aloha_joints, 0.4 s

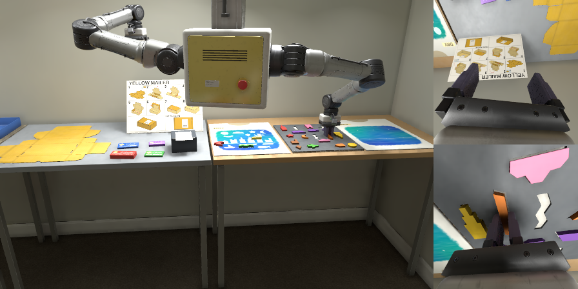R joints 71 64 -106 89 81 -58 13, 470 -459 25, 0 0 -100, -26 97 0, 13. L joints 6 103 12 108 108 -103 21, 366 515 446, 0 0 -100, 0 100 0, 94. Torso joints 388. Base. Camera -1267 -190 613, 92 17 -36, 18 -98 -1
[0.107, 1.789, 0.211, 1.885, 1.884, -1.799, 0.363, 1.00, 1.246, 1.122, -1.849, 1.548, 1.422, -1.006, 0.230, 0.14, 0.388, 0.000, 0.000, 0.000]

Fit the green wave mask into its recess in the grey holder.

[0.106, 1.790, 0.212, 1.885, 1.885, -1.799, 0.363, 1.00, 1.244, 1.120, -1.850, 1.544, 1.420, -1.002, 0.229, 0.30, 0.388, 0.000, 0.000, 0.000]
